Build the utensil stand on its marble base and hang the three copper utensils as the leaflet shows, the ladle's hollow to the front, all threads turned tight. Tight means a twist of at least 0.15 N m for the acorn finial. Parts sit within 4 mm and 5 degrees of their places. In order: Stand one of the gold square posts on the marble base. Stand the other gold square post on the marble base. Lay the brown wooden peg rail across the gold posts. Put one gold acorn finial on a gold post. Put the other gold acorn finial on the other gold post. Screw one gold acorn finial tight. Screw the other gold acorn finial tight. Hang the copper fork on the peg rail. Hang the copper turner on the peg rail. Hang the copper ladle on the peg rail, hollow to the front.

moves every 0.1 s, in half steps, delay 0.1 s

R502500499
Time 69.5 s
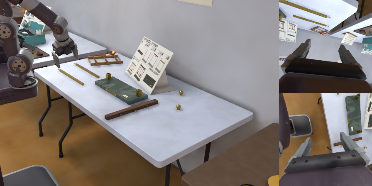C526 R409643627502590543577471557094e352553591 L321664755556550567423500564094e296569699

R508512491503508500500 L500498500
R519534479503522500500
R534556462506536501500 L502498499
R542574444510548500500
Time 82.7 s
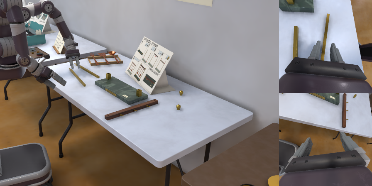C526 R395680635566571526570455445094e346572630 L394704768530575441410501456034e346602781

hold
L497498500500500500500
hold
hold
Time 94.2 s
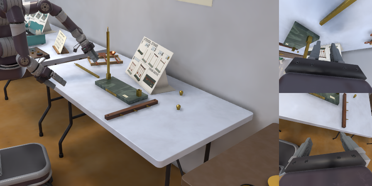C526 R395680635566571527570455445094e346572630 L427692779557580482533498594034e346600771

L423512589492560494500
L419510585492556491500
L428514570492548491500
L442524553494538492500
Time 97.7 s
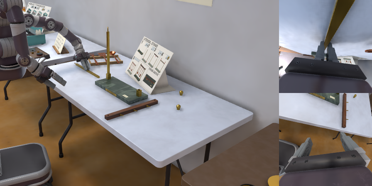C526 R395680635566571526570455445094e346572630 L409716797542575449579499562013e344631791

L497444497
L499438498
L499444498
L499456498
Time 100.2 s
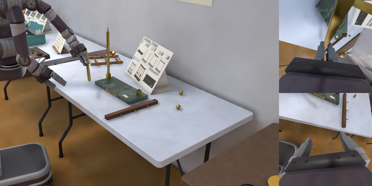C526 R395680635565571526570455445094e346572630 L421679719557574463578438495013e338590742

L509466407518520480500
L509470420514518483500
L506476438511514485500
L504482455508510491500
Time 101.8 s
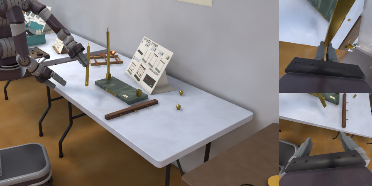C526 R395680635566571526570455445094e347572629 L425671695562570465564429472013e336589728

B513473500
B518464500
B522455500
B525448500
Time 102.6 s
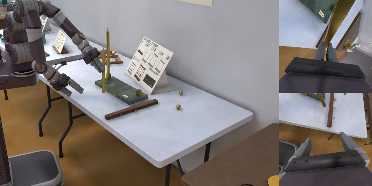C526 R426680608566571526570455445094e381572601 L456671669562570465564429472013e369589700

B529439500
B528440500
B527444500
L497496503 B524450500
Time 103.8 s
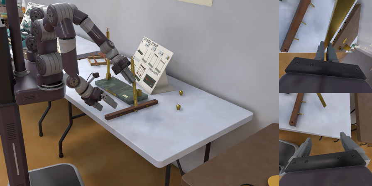C526 R465680576566571527571455445094e416571571 L494671636563570465564429472013e404589670

hold
hold
hold
hold
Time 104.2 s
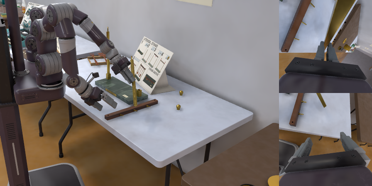C526 R465680575565571527571456445094e416572571 L494671636562570465564429472013e405589670

L502496524511500494500
L509496549522500489500
L513492572535500486500
L512488584544498487500
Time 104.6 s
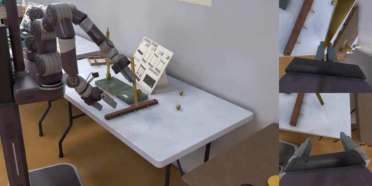C526 R465680576565571527571455445094e416572571 L496671643566570473561429464013e403588671

L507480585548498489500
L505476579549498491500
L503470573552498494500
L504466564553498498500
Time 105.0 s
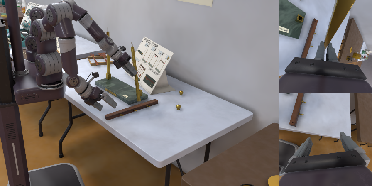C526 R465680576565571527571455445094e416572571 L497666660571571498557442442013e405580671

L506464560554498502500
L510462556553498508500
L515462553549498512500
L515464547545498514500
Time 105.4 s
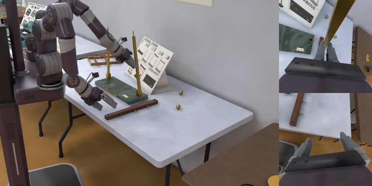C526 R465680576565571527570455445094e416572571 L499659672568569526560470426013e408576669

L516474541541498513500
L514490530533498512500
L510512518520500509500
L502528509510500502500
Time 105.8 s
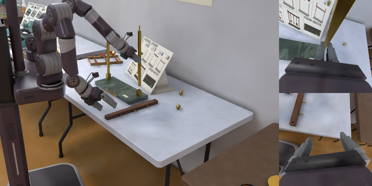C526 R465680576565571527571455445094e416572571 L502655679561566544562494422013e411579667

L498524504
L497510503
L496502501500500500500
hold
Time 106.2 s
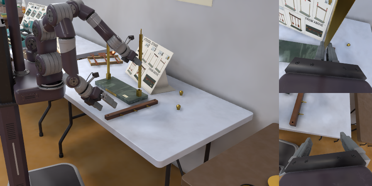C526 R465680576565571527571455445094e416572571 L503660680560565547562499422013e414582667

hold
hold
L498500501
L500504503
L498508504
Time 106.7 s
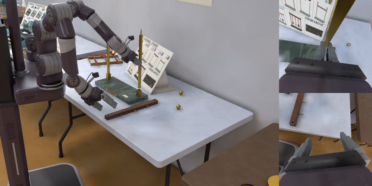C526 R465680576565571527571455445094e416572571 L503661680559565547563499422013e415582667

L497508503500498500500
L496508501
L497508500
L498508501
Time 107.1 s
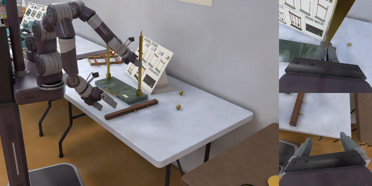C526 R465680576565571527571455445094e416572571 L503663681559566547563499423013e416584666

L497508503
L497508503
L497512500
L497516500
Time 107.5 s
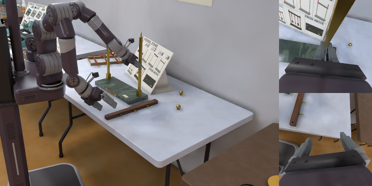C526 R465680576566571527570455445094e416572571 L503664681559565547563499422013e416585666

L500496503
hold
hold
L497496500
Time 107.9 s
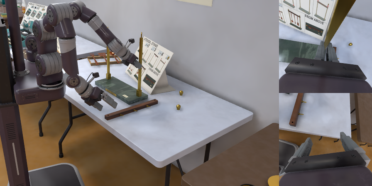C526 R465680576565571527571456445094e416572571 L503665681559566547563499423013e416584666

hold
hold
L497498500
L497502500
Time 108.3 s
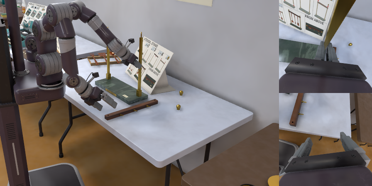C526 R465680576565571527571456445094e416572571 L503665681559566547563499423013e416585666

L497508500
L497510500
L497510500
L497508500
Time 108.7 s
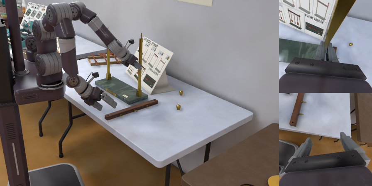C526 R465680576565571527571455445094e416572571 L503667681559566547563499423013e417586666

L497508500
L497508500
L498510501
L498510501
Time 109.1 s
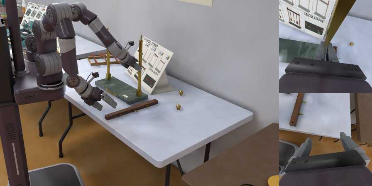C526 R465680576565571527571455445094e416572571 L503669681559565547563499422013e418587666

L496508501
L496508501
L497508500
L497510500
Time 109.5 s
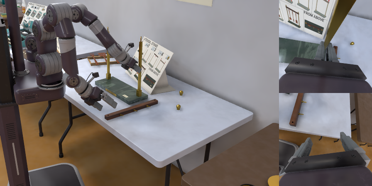C526 R465680576565571527571455445094e416572571 L503671681559565547563499422013e418588666

L497508500
L498504501
hold
hold
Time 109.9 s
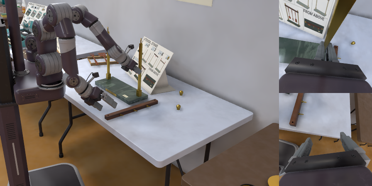C526 R465680576565571527571455445094e416572571 L503673681559566547563499423013e419590665

L497498500500502500539
hold
hold
hold
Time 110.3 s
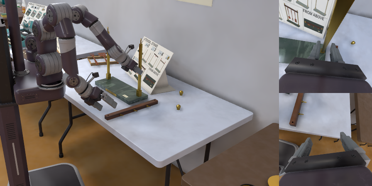C526 R465680576565571527571455445094e416572571 L503673680559566547563499422052e419589665

L496498501
L480492488
L459486472
L439490451498500501500
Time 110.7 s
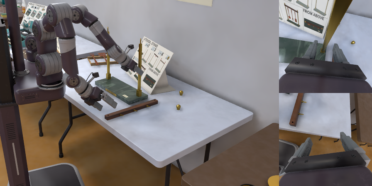C526 R465680576565571527571456445094e416572571 L501673679559566547562499422052e417587664

L434504438497500505500
L449536428495504512500
L468570423491506518500
L474580415491508515500
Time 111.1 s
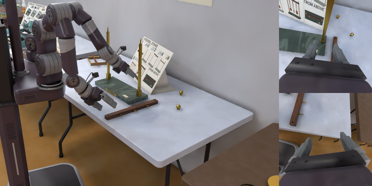C526 R465680575566571527570455445094e416572571 L491675667558569544561500421052e413585658

L475568409492508506500
L475558409497506497500
L480550416503504487500
L488544438509500482500
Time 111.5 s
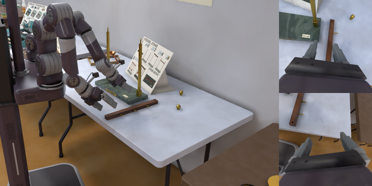C526 R465680576565571526571455445094e416572571 L486691646557573539557499418052e415598644

L498538466512496483500
L507536489508496488500
L510534502
L508524506500500497500
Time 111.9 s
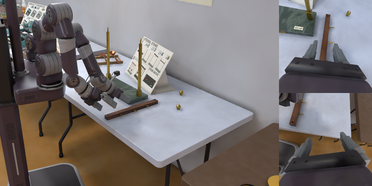C526 R465680575565571527571455445094e416572571 L486700639562564545559499419052e416610638

L504510505
hold
L498498501
hold
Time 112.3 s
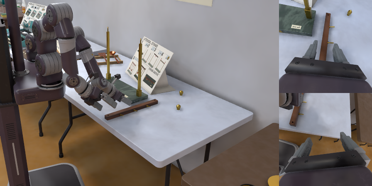C526 R465680576565571527571455445094e416572571 L487702639563564545559499419052e416611638

hold
L506520508
L516542513
L518550516
L517546514
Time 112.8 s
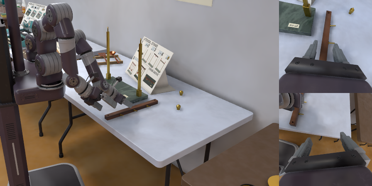C526 R465680576565571527571455445094e416572571 L490709641562564545559499419052e419618639

L513538513
L509526508
L504512505
hold
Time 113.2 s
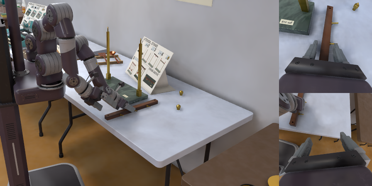C526 R465680576565571527571455445094e416572571 L493716643562564545559499419052e421624640

L497500500
L497500500500500500460
L498498501500500500460
L498498501500500500463
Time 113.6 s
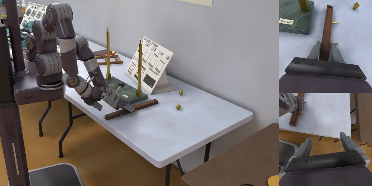C526 R465680576565571527571455445094e416572571 L493716643563564545559499419027e421624639

hold
L498494501
L498478501
L498458501
L497442500
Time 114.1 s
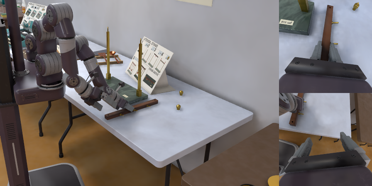C526 R465680576565571527571456445094e416572571 L493713643563564545559499419027e420620640

L496438501
L498444501
L498456501
L498474501
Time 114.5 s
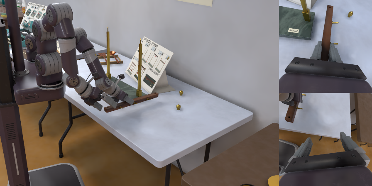C526 R465680576565571527571455445094e416572571 L492702643563564545559499419027e419611641

L498486501
hold
hold
hold
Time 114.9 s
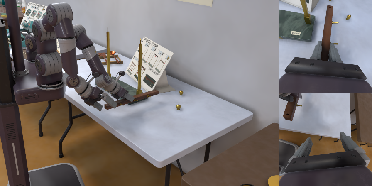C526 R465680576565571527571455445094e416572571 L492700643562564545559499419027e418610641

L505474506498512501500
L515446511495524504500
L521420516494536505500
L522408521492544506500
L520400525492548506500
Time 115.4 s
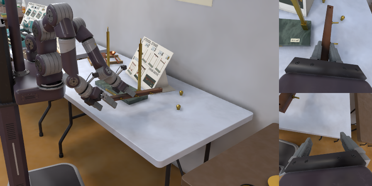C526 R465680576565571527571456445094e416572571 L496688646568567529541498409027e416594651

L517396527491548505500
L510394528491548505500
L501394530490548503500
L495392532490550500500
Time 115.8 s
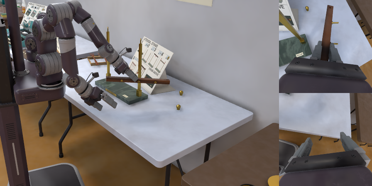C526 R465680576565571527571456445094e416572571 L499669651571570504511494401027e410581664

L486390537490550500500
L479384541490550500500
L474384544492548499500
L467388548493546498500
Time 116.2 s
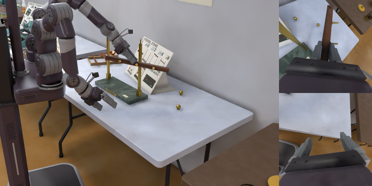C526 R465680576565571527571456445094e416572571 L496646658566570473474488404027e399570678

L462388552492546496500
L459390557491544495500
L459396567494540492500
L462410580497532490500
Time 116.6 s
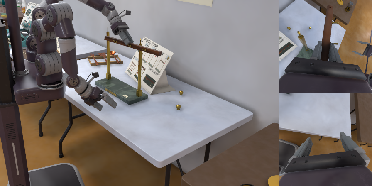C526 R465680576565571527571456445094e416572571 L486621670552567448441485421027e391563689

L467424595498528488500
L471440607500522487500
L477456617501518486500
L483476618507512486500
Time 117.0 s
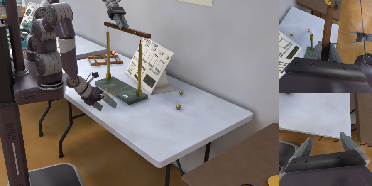C526 R465680576565571527571455445094e416572571 L479607691547564439426490433027e390564699

L486494618510508487500
L490514601510504490500
L494530578508500494500
L497540544505500496500
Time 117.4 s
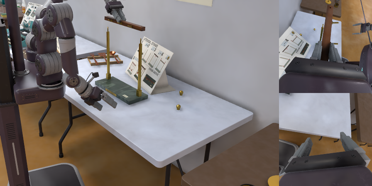C526 R465680576565571527571455445094e416572571 L475608713547565440422500438027e392569709

L498540520
L498526504
L500512500
hold
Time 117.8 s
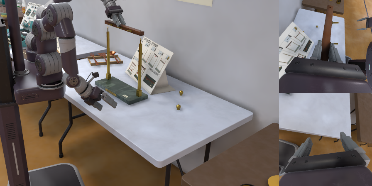C526 R465680576565571527571455445094e416572571 L475615717548565441422501438027e393570710

hold
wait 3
L496496498
hold
hold
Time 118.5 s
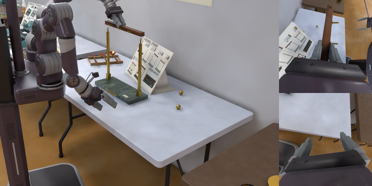C526 R465680576565571527571455445094e416572571 L475615717548565441422501438027e393570710

hold
L497500500
L496504501
L494508499
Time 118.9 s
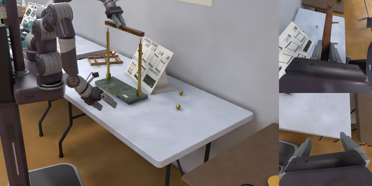C526 R465680576565571527571455445094e416572571 L475616717548565441422501438027e393570710

L496508501502498499500
L496508501
L496508501
L497508500
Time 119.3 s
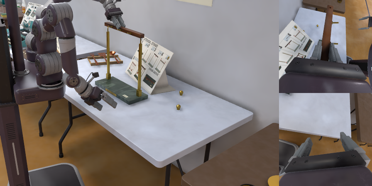C526 R465680576565571527571455445094e416572571 L475618717549565442422502437027e393570710

L497510500
L497510500
L497508500
L497508500
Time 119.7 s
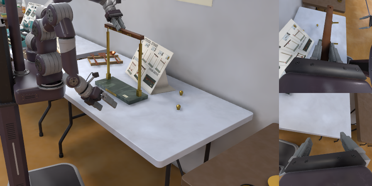C526 R465680576565571527571455445094e416572571 L475621717549565442422502437027e393570710

L497510500
L497510500
L497508500
L497508500
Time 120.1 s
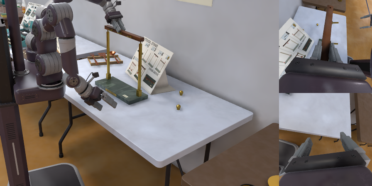C526 R465680576565571527571455445094e416572571 L475623717549565442422502437027e393571711

L497508500
L497510500
L497510500
L497508500
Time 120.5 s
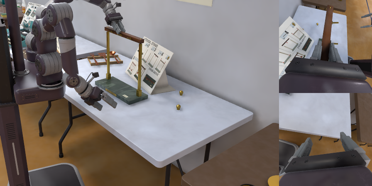C526 R465680576565571527571455445094e416572571 L475626717549565442422502437027e394571711

L497504500
hold
L497500500
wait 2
L497500500500500500525
